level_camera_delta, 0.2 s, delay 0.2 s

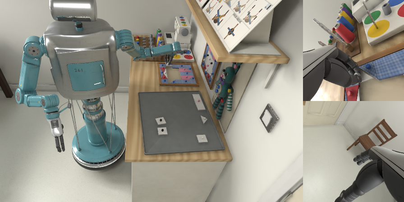R -420 940 694, 0 100 0, 30 0 -95, 96, tips 15 -12 123, 21 106 124, 4 106 125. L 198 931 1511, 0 100 0, 41 0 -91, 6, tips 14 -36 125, 24 -57 126, 6 -58 126. Base. Camera 986, 4 67 74, 100 -6 0

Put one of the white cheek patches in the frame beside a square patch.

R500500500 L502509498500506500494t500493498i499503499m500504499 B500500500
